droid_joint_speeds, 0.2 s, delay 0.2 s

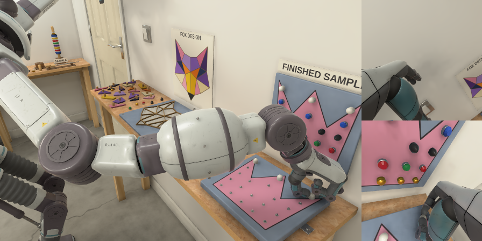R joints 64 60 -10 59 48 -63 20, 757 -855 862, 5 8 -100, 78 -63 -1, 1, tips 24 43 133, 27 72 135, 9 56 79. L joints 148 46 -72 133 73 -102 80, 561 94 1345, 36 3 -93, -93 1 -36, 119, tips 22 14 152, 30 -130 154, 6 -130 154. Torso joints 411. Base. Camera 249 -1147 1346, 39 80 -46, 89 -45 -3

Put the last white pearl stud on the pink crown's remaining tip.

[-0.02, 0.01, 0.01, 0.03, 0.01, -0.01, 0.01, 0.98, 0.000, -0.005, 0.002, 0.000, 0.005, 0.002, 0.000, 0.000, 0.000, 0.00, 0.00, 0.00, 0.00, 0.00, 0.00, 0.00, 0.00, 0.000, 0.000, 0.000, 0.000, 0.000, 0.000, 0.000, 0.000, 0.000, 0.000, 0.000, 0.000, 0.00]
